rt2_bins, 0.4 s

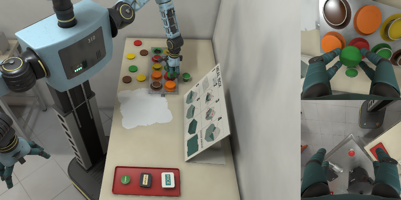R 269 -392 373, 0 0 -100, 0 100 0, 112, tips 19 -66 131, 19 66 131, -19 66 131, -19 -66 131. L 173 502 76, 0 0 -100, -79 62 0, 42, tips 19 28 131, 19 -30 131, -19 -30 131, -19 29 131. Base. Camera 805 -406 1134, -43 48 -76, 75 66 0

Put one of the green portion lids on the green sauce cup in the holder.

0 128 128 128 128 128 128 0 128 128 128 128 128 128 128 128 128 128 128 128 90 174 126 126 127 96 193 128 128 128 128 128 128 128 128 128 128 128 128 128 128 128
